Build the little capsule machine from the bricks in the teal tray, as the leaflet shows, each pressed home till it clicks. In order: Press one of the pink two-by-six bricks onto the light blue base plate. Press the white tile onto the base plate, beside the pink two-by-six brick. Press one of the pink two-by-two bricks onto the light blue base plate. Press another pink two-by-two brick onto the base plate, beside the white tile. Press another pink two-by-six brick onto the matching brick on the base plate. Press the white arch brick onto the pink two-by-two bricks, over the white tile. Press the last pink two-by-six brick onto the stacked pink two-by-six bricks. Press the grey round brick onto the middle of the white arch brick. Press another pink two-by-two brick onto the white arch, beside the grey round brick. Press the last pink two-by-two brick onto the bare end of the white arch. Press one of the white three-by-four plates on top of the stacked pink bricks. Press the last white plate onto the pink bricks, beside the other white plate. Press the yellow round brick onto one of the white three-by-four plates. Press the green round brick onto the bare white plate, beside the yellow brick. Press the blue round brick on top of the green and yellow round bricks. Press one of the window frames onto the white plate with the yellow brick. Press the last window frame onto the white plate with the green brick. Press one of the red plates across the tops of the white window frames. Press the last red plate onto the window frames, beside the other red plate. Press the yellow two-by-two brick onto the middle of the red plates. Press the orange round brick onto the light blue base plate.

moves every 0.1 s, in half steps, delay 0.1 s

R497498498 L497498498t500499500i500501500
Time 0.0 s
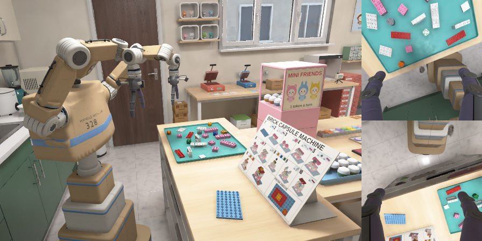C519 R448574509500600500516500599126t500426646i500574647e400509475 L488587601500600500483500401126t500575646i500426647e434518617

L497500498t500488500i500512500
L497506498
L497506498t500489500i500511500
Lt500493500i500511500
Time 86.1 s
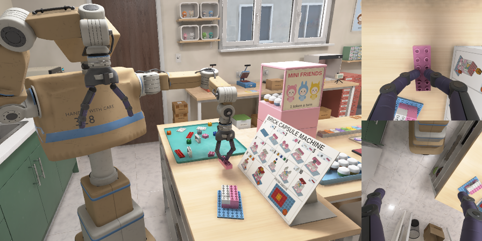C519 R444553417500600500579500562126t500426646i500574647e388490424 L546636500500600501597500523006t500512646i500489648e532547547

L494488411500522500500t500491496i500514494e503484407
L497488410498522499500i500512494e496492407
L496488407498520499500
L495490409498520499500i500514494
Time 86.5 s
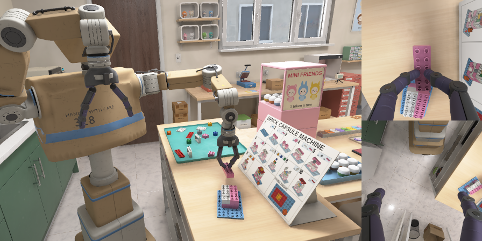C519 R444553417500600500579500562126t500426646i500574647e388490425 L546634477500600500600500504006t500512646i500489648e533542522

L496488407498518499500t500492497i500513495
L497488410498516499500t500491497i500514494
L496494422499514497500t500492497i500513495
L496500436499512497500i500513494
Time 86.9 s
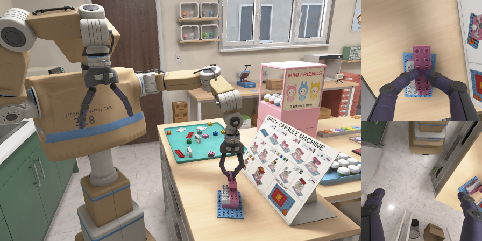C519 R444553417500600500579500562126t500426646i500574647e388490425 L545632457500600500600500491006t500511647i500489648e527543502

L495506458498508499500
L498508479498504499500
L497506493
hold
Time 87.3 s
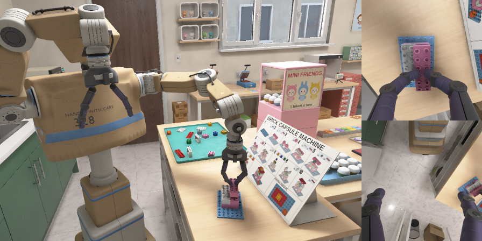C519 R444553417500600500579500562126t500426646i500574647e388490425 L546634449500600500599500486006t500512647i500489648e524544495

hold
hold
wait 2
L498496503
hold
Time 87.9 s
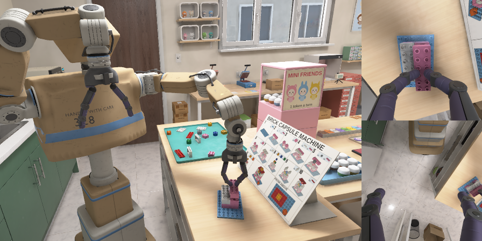C519 R444553417500600500579500562126t500426646i500574647e388490425 L545634449500600500599500486006t500512647i500489648e524545495

hold
hold
L495500504503502499500
L495504504
L495504504
